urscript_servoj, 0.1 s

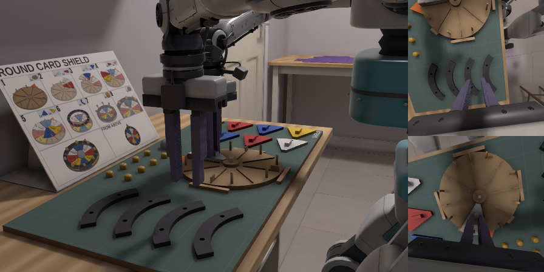R joints 88 2 -108 78 -88 72 -81, 447 38 45, 0 -1 -100, 38 92 -1, 11. L joints 87 76 -97 123 -96 82 -43, 360 331 104, 0 0 -100, -100 1 0, 30. Torso joints 309. Base. Camera 66 874 359, 42 -86 -29, -90 -43 -2
servoj([1.5422, 0.0320, -1.8926, 1.3646, -1.5327, 1.2557, -1.4200]) # right
rq_move(233) # right
servoj([1.5210, 1.3207, -1.6935, 2.1414, -1.6707, 1.4374, -0.7503]) # left
rq_move(195) # left
set_torso([0.309])
set_base([0.000, 0.000, 0.0000])

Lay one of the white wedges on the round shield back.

servoj([1.5372, 0.0305, -1.8952, 1.3604, -1.5357, 1.2520, -1.4220]) # right
rq_move(209) # right
set_base([0.000, 0.000, -0.0003])
